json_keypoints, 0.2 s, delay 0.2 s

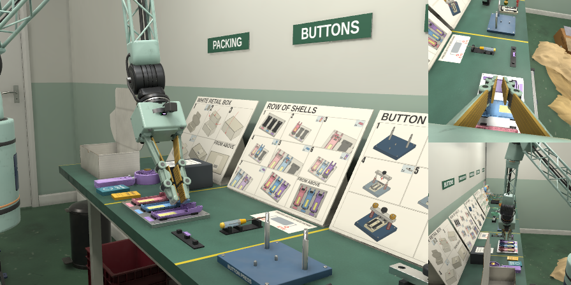R 442 -620 862, 0 -57 -82, -100 0 0, 16. Camera -4 -1572 1142, 49 86 -15, 87 -50 0
{"arm": {"points": [442.1, -551.3, 960.1, 459.5, -619.9, 861.6, 423.8, -619.8, 861.7]}}

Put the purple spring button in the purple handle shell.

{"arm": {"points": [409.8, -643.0, 959.2, 428.4, -712.6, 861.5, 392.7, -713.0, 861.5]}}
